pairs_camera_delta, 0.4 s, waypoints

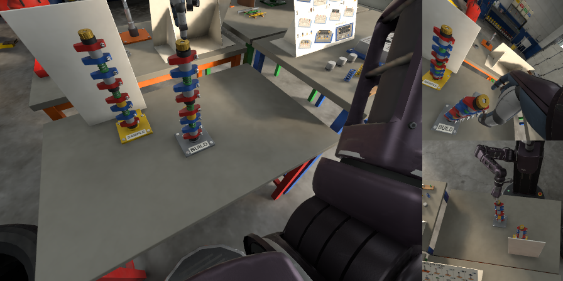R -64 -238 371, -2 62 78, -25 -76 60, 37, tips 12 5 104, 15 73 106, 6 37 56, -9 35 49, -19 34 44. Base. Head -28 52. Camera 1265, 0 -61 -79

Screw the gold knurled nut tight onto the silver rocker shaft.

position x=+15 y=+44 z=-84 rotation rx=-3.3 ry=-11.1 rz=+8.8 grip=+4 thumb thumb_x=+1 thumb_y=-3 thumb_z=+0 index index_x=-2 index_y=+2 index_z=+0 middle middle_x=+0 middle_y=+0 middle_z=+6 ring ring_x=+0 ring_y=-1 ring_z=+5 little little_x=+1 little_y=-2 little_z=+4 | base forward=+0 left=+0 turn_left=+0.0 | head pan=+0.1 tilt=+0.0
